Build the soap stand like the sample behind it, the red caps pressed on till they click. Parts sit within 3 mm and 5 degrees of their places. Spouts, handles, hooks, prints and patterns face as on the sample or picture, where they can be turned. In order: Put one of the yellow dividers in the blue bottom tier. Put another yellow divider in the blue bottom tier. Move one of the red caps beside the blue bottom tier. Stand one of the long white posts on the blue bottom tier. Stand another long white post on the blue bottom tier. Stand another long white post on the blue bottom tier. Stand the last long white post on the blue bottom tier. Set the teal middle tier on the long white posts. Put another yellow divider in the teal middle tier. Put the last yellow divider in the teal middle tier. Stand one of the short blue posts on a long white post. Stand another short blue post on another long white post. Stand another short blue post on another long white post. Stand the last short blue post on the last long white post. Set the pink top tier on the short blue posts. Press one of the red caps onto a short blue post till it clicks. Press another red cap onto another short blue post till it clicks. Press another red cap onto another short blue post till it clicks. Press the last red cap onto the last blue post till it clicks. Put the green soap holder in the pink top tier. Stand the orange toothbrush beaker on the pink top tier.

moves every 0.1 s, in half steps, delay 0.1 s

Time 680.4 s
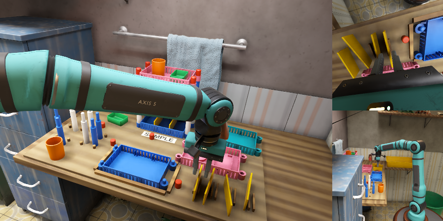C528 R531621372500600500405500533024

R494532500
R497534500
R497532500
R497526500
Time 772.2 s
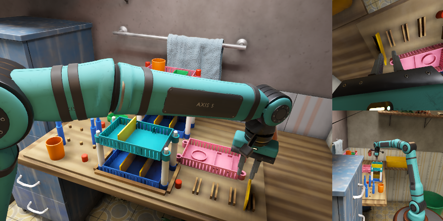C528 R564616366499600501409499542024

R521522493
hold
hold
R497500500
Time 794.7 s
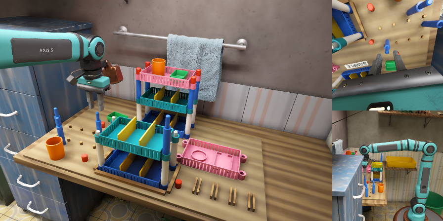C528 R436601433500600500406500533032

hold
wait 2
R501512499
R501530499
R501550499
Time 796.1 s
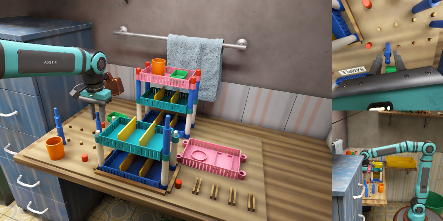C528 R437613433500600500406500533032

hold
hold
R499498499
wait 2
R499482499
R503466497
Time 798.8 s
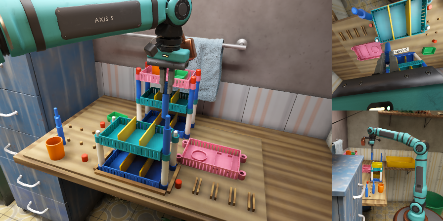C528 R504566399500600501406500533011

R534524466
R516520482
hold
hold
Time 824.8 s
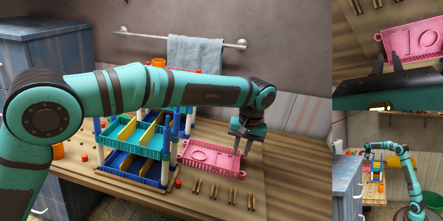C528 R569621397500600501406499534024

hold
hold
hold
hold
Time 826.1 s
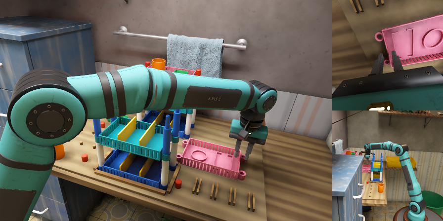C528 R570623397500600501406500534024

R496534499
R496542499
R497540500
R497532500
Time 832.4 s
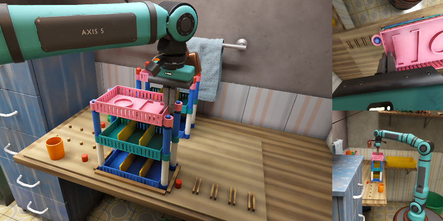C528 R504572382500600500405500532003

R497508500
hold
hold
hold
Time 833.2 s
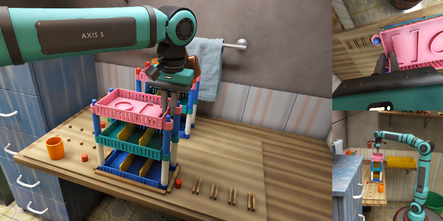C528 R504574382500600500405500532014

hold
R499498499
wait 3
R497474500
R493450501
R470430507
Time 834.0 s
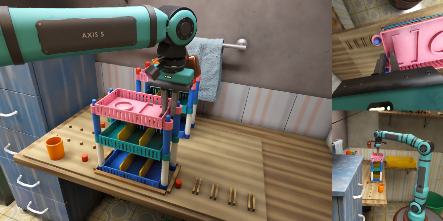C528 R504573382500600500405500532014

R439426515
R404438525
R379454531500500500522
R364470535500494500500
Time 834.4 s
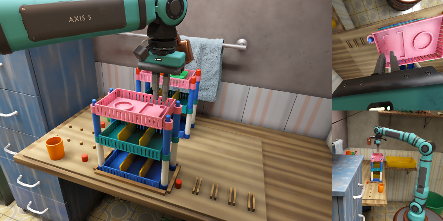C528 R495563385500600500405500532014

R358484538500486500500
R354496537500476500500
R354506534501470501500
R354510531501464501500
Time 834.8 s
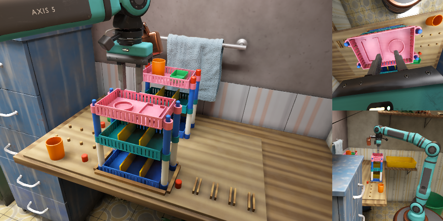C528 R474561391501600500403501525036

R354512528501462501500
R358524527501462501500
R365544526501462501500
R384574522501462501500
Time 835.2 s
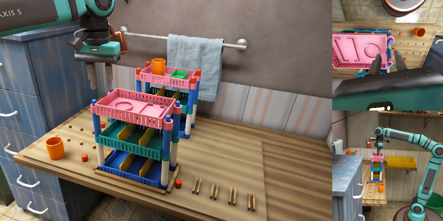C528 R452563395501600500400501505036

R404600519501462501500
R426620513501460501500
R443634511501460501500
R458640505500460500500
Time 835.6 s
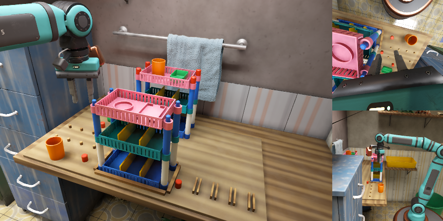C528 R438578399501600500401501485036

R467644504500464500500
R477646503500472500500
R484644501501480501500
R489636500
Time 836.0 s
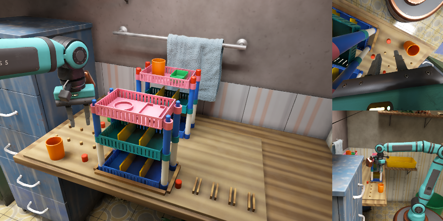C528 R433600400501600500406500467036

R493622499
R496602499
R496582499
R499556499
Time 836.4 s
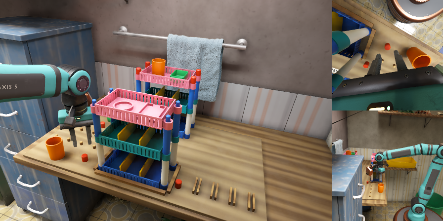C528 R432619400500600500407500464036

R497536497
hold
hold
hold
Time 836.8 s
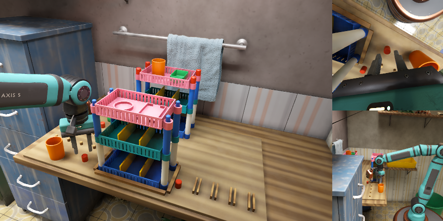C528 R432626400500600500407500464036

R500498500
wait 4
R500500497
hold
hold
R500508497
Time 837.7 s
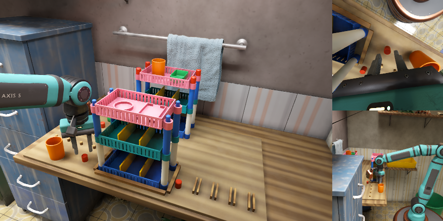C528 R432626400500600500407500464036

R500518497
R501532499
R501538499
R500538497
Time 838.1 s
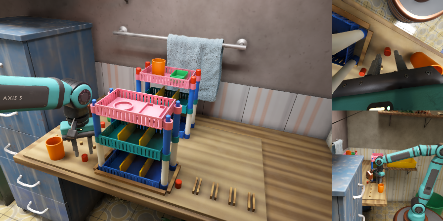C528 R432629399500600500407500464036

R499530499
R499518499
hold
hold
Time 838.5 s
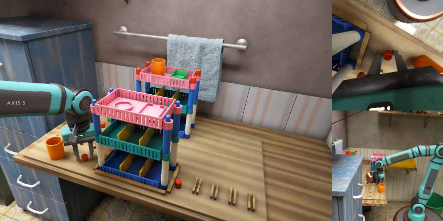C528 R432634399500600500407500464036

R499500499500500500475
hold
hold
hold
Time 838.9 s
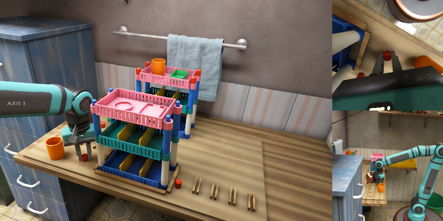C528 R432634400500600500407500464020

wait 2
R500482497
R500466497500498500500
R500438497500492500500
R500416497500482500500
R501392493500470500500
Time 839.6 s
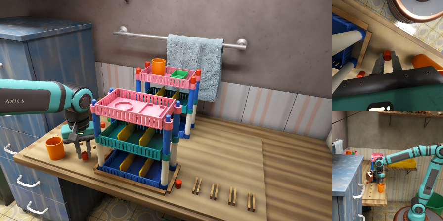C528 R432630399500600500407500463020

R503372486500460500500
R504358479500456500500
R507352476500452500500
R507352479500452500500
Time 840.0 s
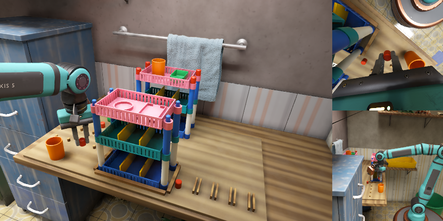C528 R433613398500600501415500447020

R510352485499450499500
R510350490499450499500
R516350493499450499500
R526354492500452500500
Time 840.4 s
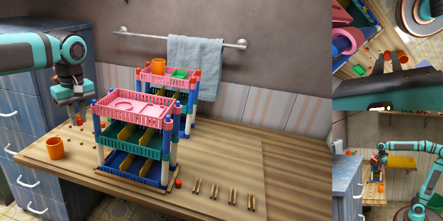C528 R434590395500600501432501427020

R538362485499452501500
R555384476499456501500
R568412467500460500500
R570450465499468499500
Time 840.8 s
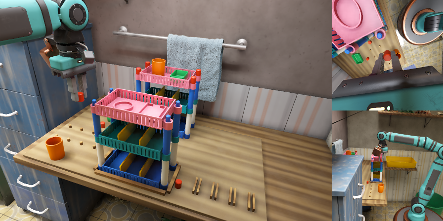C528 R439569394500600501453500412020

R563482467499476499500
R543502478499486499500
R523510486
R509508494
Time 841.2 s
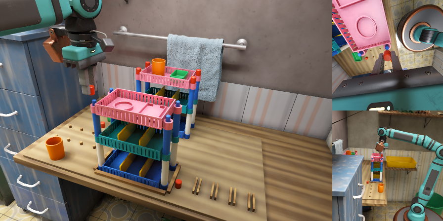C528 R449563389500600500467500406020

hold
hold
R499500499
hold
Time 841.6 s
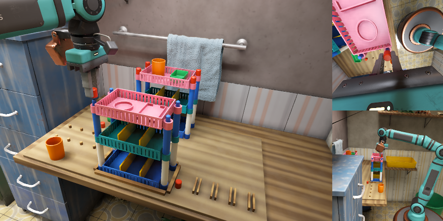C528 R450565389500600500467500405020

hold
R499504499
R499512499
R497518497
R497522497
R497524497
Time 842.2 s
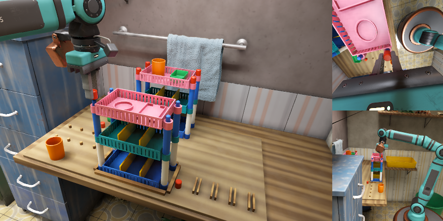C528 R450566389500600500467500405020

R500526497
R500526497
R500524497
R499522499
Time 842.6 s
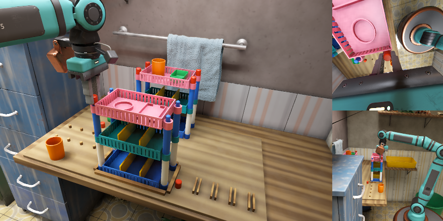C528 R450570388500600500467500405020

R499520499
hold
hold
hold
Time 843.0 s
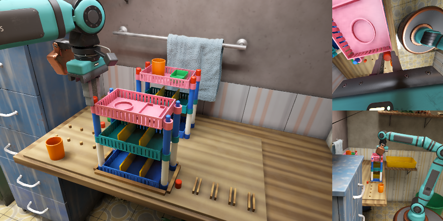C528 R450571388500600501467501405020

R500510500
R500504500499500501510
R500502500
hold
R499494496
hold
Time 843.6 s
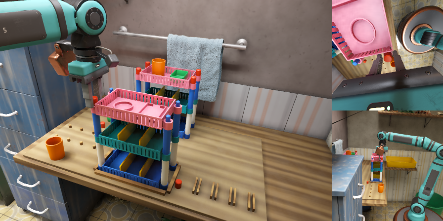C528 R450572389500600500467500405030

hold
hold
R499474499
R497450503
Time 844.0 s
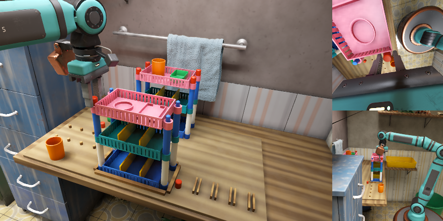C528 R450572388500600500467500405030

R488436525
R478440552
R467470583
R459502604500500500506
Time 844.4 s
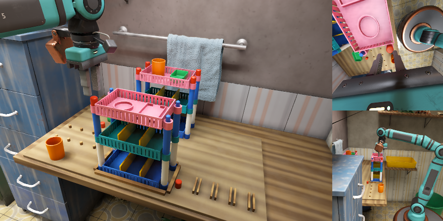C528 R448563393500600500467500405030

R456538613
R458562611
R464584603
R469596594
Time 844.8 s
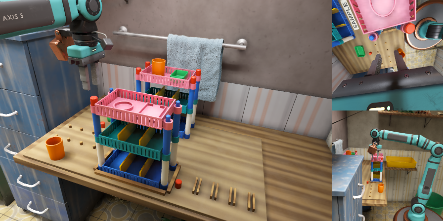C528 R442568410500600499467499406036

R475608586
R479612582
R481614580
R482612582
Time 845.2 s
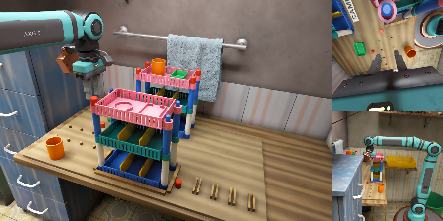C528 R439585423500600499467499405036

R484612583
R484610586
R485608588
R484604589
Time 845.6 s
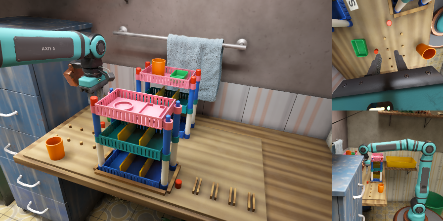C528 R436602436500600499467499406036

R486598583
R488590573
R490578558
R493564541501500499500
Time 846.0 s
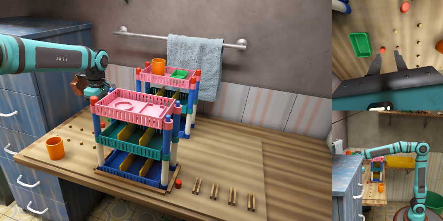C528 R434618449500600500467499405036

R496546524
R497530511
hold
hold
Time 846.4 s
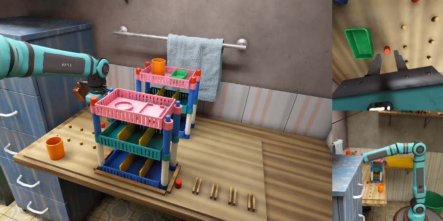C528 R433625454500600500467500405036

hold
hold
R501508499
R501520499
R501532499
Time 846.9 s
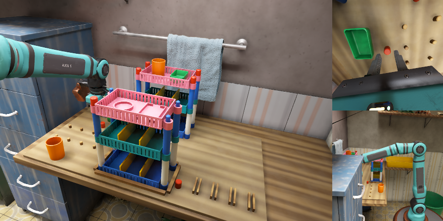C528 R433626454500600500467500405036

R500540500
R499536499
R499530499
R500518497
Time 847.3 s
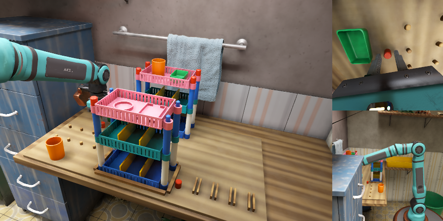C528 R434632454500600500467500405036

hold
hold
R500498497500500500474
hold
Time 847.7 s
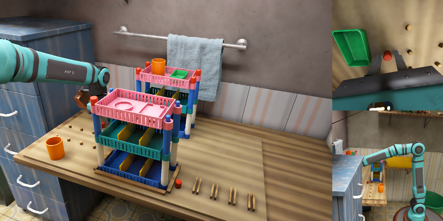C528 R434634454500600500467500405036

hold
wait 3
R500482500
R500464497
R503440492
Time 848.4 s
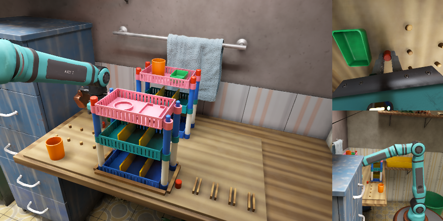C528 R434634454500600500467500405020

R507420482
R517400466
R526386452
R533376440
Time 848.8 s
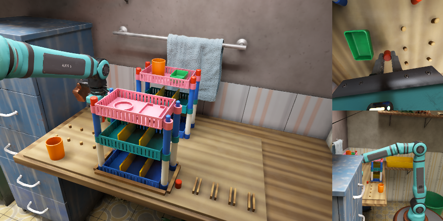C528 R434624452500600500467500405020

R537374432
R539372434
R539370437
R537368441
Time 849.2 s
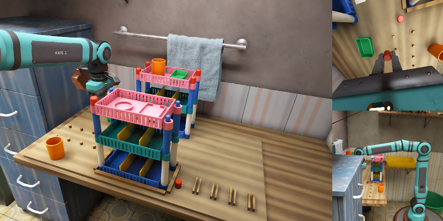C528 R440605443500600500467500405020

R536366442
R536366442
R537370438
R540378427
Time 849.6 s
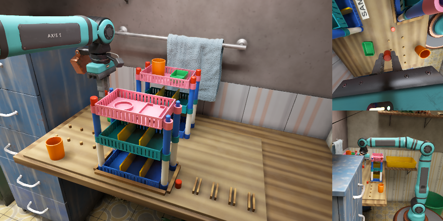C528 R445585434500600500467500405020

R543390416
R543410407
R542434406
R535462415
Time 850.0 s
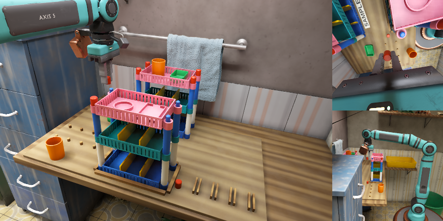C528 R452568423500600500467500405020

R528484431
R517502455
R509508475
R503508489
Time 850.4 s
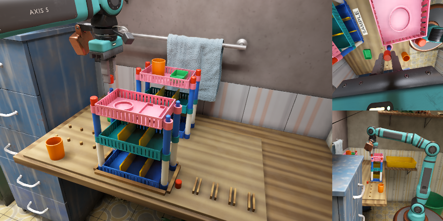C528 R457563411500600500467500406020

hold
hold
hold
hold
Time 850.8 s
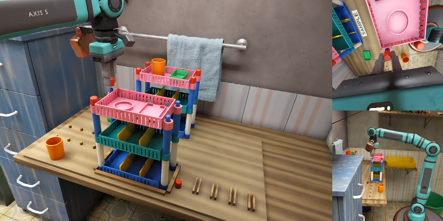C528 R458565410500600500467500405020

R499504499
R499512499
R499520499
R499524499
R499526499
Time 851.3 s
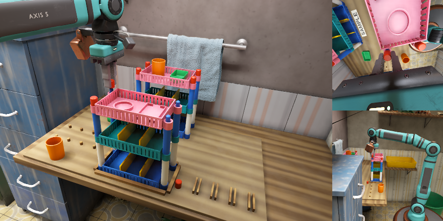C528 R458567410500600500467500405020

R499526499
R499526499
R499526499
R499522499
